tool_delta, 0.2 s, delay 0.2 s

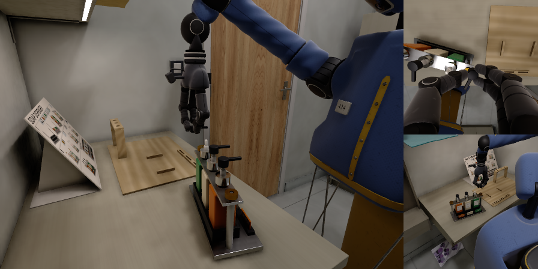R -22 179 624, -2 100 -1, -44 0 90, 11, tips 0 -16 174, 15 18 177, -15 17 176. Base. Camera 401, 0 31 95, 100 0 0

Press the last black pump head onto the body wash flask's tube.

R489438490501499481489t500521490i500482493m500483493 B500500500
